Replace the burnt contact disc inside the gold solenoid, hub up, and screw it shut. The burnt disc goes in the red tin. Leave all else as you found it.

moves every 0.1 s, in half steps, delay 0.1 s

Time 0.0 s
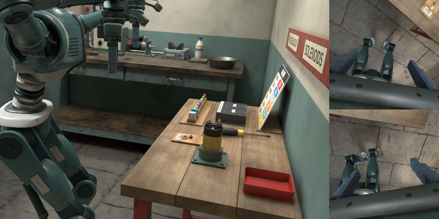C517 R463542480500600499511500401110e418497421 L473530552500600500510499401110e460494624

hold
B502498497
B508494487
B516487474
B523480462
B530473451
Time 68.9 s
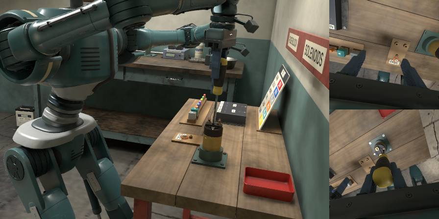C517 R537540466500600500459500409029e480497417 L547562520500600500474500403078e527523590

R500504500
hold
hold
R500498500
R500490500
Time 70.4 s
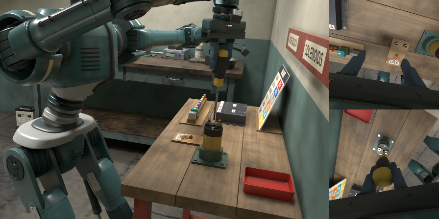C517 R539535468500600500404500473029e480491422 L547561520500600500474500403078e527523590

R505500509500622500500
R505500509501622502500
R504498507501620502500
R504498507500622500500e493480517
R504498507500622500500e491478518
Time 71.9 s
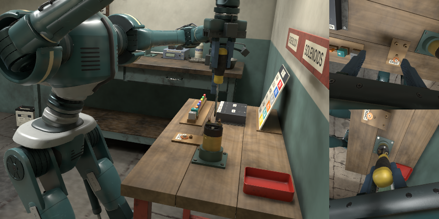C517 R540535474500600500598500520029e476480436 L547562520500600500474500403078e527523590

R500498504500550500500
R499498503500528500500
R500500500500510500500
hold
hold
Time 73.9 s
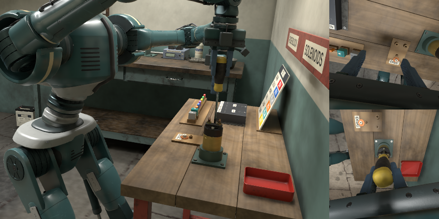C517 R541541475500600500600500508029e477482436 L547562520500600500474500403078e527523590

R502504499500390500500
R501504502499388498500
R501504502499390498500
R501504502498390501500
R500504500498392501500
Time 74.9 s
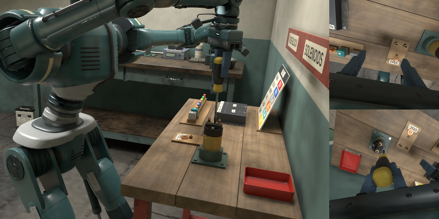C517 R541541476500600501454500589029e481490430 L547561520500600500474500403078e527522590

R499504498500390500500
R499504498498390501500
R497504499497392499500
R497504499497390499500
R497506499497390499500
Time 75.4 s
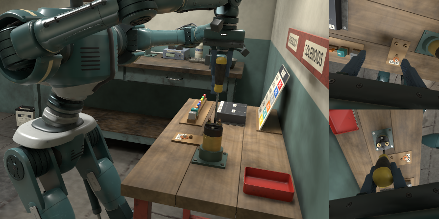C517 R541541476500600501401500512029e483494429 L547562520500600500474500403078e527523590

R499506498498390501500
R499506498497390499500
R499506498500390500500
R499506498499390498500e503508496
R499506498499390498500
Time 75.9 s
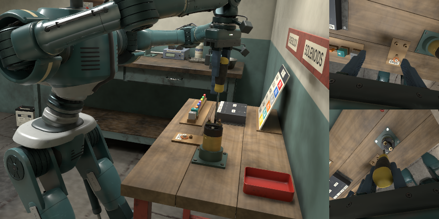C517 R540541476500600501435501424029e484498428 L547561520500600500474500403078e527523590

R499506498499398498500
R501506497498436501500
R502506499498472501500
hold
R500506500500500500500
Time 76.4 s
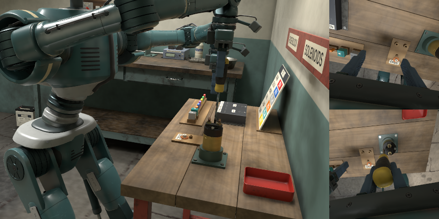C517 R540541476500600500489500401029e484499427 L547561520500600500474500403078e527523590

hold
hold
R500500500
R500494500
R500490500
R500488500500506500500
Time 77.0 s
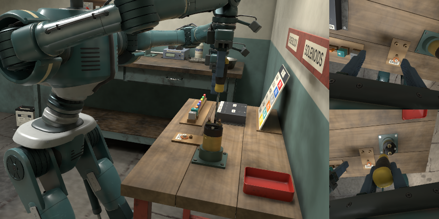C517 R540541476500600501489501401029e484499427 L547562520500600500474500403078e527523590

R500492500500536500500
R501494502500570500500
R501498502501598502500
R501498502501612502500
R503500501501620502500
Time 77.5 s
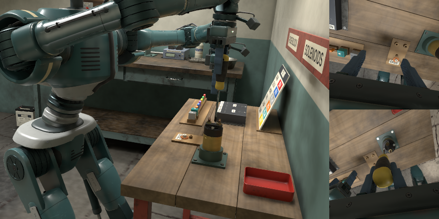C517 R540539476500600500448500415029e484497428 L547561520500600500474500403078e527523590

R503500501500620500500e495482507
R503500501500622500500
R500498500500620500500
R502498499501620502500
R502500499501622502500
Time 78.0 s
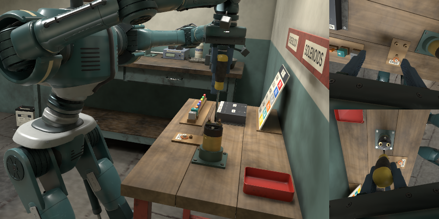C517 R541539476500600500400500506029e482494429 L547562520500600500474500403078e527523590

R502500499501622502500
R501500497500620500500
R501498497500620500500e492480506
R501500497501624502500
R499498498501624502500
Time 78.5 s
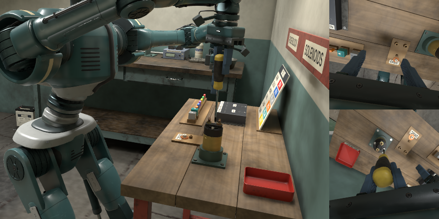C517 R541539476500600500458500591029e481490431 L547561520500600500474500403078e527523590

R499500498501622502500
R499500498500622500500
R499500498501622502500e489478513
R499498498501622502500
R499498498501618502500
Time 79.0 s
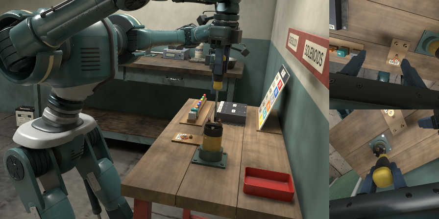C517 R541539475500600500562500578029e479485433 L547562520500600500474500403078e527523590

R498500501501608502500
R498500501500592500500
R498500501500572500500
R500498500500552500500
R500498500501528502500
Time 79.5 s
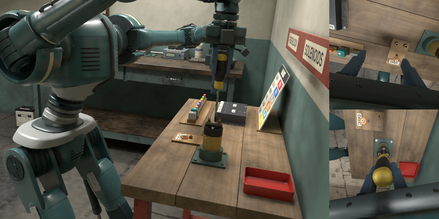C517 R541539475500600500600500501029e476481435 L547562520500600500474500403078e527523590

hold
hold
R499504498
R499506498
R499510498
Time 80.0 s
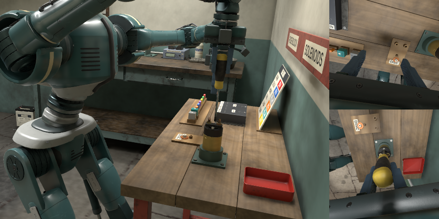C517 R541539475500600500599500489029e476481436 L547562520500600500474500403078e527523590

R500514500500494500500
R500512500499458498500
R500504500499416498500
R502504499497394499500
R503504501498388501500
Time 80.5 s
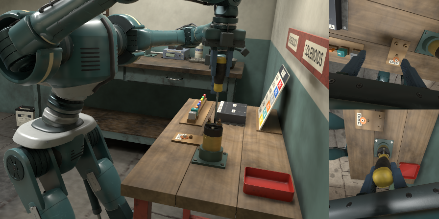C517 R541541475501600501599499517029e477483434 L547561520500600500474500403078e527523590

R502504499498390501500
R500504500500388500500
R500504500500390500500
R500504500497390499500e507514496
R500504500497390499500
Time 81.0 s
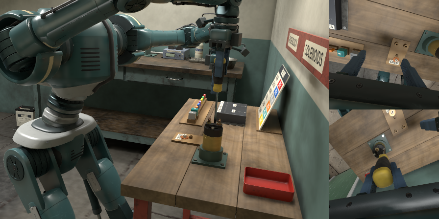C517 R541541475500600501540499592029e480488431 L547562520500600500474500403078e527523590

R500506500498390501500
R500506500498390501500
R498506501497390499500
R498506501497388499500
R497506499498390501500
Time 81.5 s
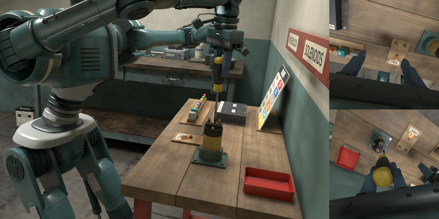C517 R541541476500600501446500584029e481492430 L547561520500600500474500403078e527523590

R499506498498388501500
R497506499497390499500e505510497
R497506499497390499500
R499506498497390499500
R499506498498390501500
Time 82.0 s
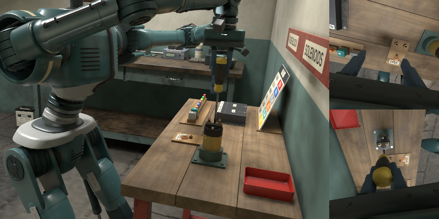C517 R541541476501600501400501502029e483495428 L547561520500600500474500403078e527523590

R499506498498388501500
R499506498497388499500
R499508498497390499500
R498508496499390498500
R501508497500396500500
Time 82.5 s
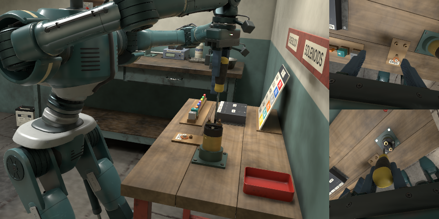C517 R540541476500600501442501418029e484498428 L547561520500600500474500403078e527523590

R501508497498432501500
R500508500498472501500
hold
hold
R502500499
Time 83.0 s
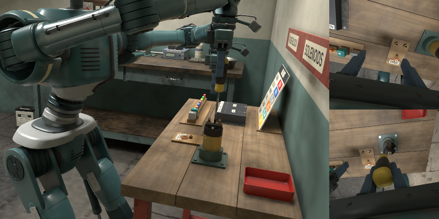C517 R540541476500600500488500401029e484500427 L547561520500600500474500403078e527523590

R500496500
R500492500
R500490500500504500500
R500490500500534500500e497488504
R501494502500570500500e495484503
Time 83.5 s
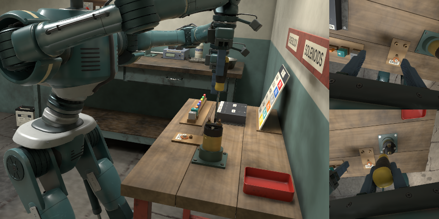C517 R540540476500600500487500401029e484499428 L547561520500600500474500403078e527523590

R501498502500598500500
R501498502500612500500
R500500500501618502500
R503500501501620502500
R503500501500620500500
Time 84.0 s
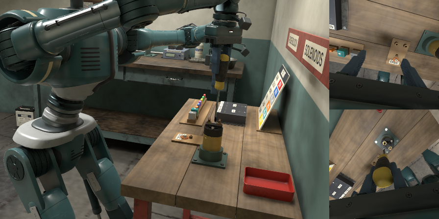C517 R540539476500600500417500444029e483496429 L547562520500600500474500403078e527523590

R503498501500622500500
R500500500500624500500e493482504
R501500497501622502500
R501498497501622502500
R501498497500624500500
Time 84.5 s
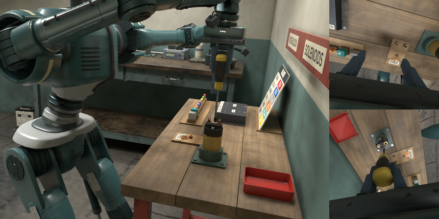C517 R541539476500600500412500547029e482492430 L547561520500600500474500403078e527523590

R502498499500622500500
R501500497500622500500
R501500497501620502500e491480509
R499500498501620502500
R499500498500620500500
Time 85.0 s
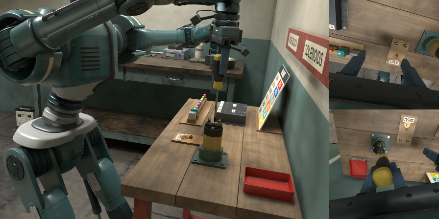C517 R541539475500600500502500600029e480488431 L547562520500600500474500403078e527523590

R499500498500622500500
R497498499501622502500
R497498499501620502500
R497500499501608502500
R498500501500592500500
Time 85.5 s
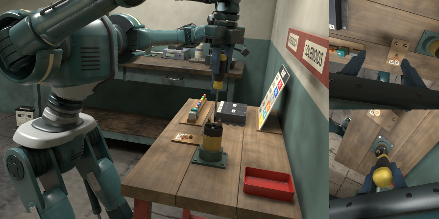C517 R541539475500600500589500545029e478484433 L547562520500600500474500403078e527523590

R500500500500572500500e491486514
R500498500500552500500
R500498500500528500500
hold
hold
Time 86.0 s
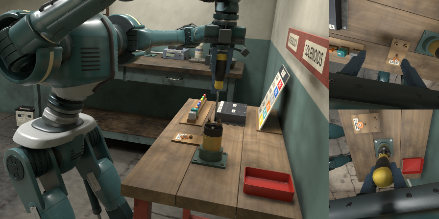C517 R541539475500600500599500489029e476481436 L547562520500600500474500403078e527523590

R500502500
R501506502
R501512502
R500514500500492500500
R500510500500456500500
